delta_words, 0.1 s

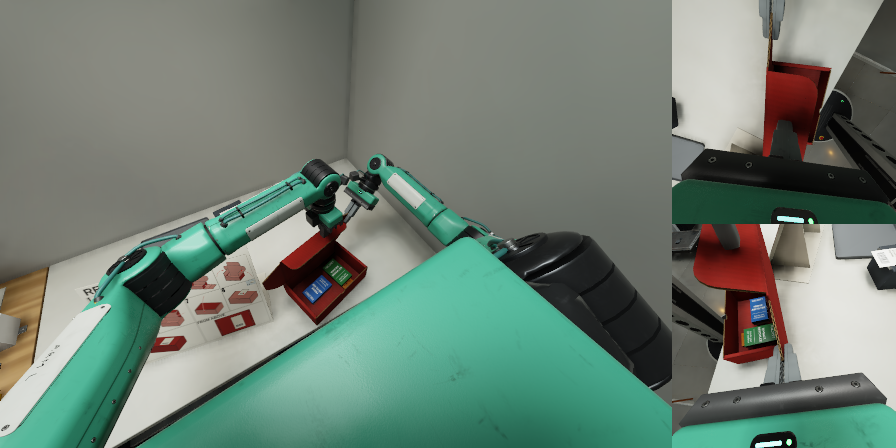R 35 665 530, -54 71 -46, -67 -3 74, 3. L -35 583 411, 0 100 0, 66 0 -75, 0. Base. Head -32 53. Camera 847, 0 80 60, 100 0 0

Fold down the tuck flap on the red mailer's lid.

R up 1 away 2 tipnear 1 tipright 1 close 2 L right 8 down 31 near 12 tipaway 0 open 1 B500500500
